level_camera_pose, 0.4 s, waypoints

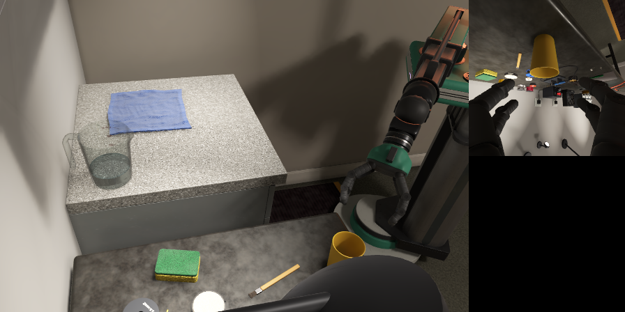R 332 598 568, -42 63 -66, 85 0 -53, 95, tips 18 -55 147, 18 56 147, -18 56 147, -18 -55 147. Camera 1559, 4 63 77, 100 -6 0
R583650392458563434585500447095t500500500i500500500m500500500r500500500

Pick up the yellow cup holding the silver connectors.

R583672392458562434585500447095
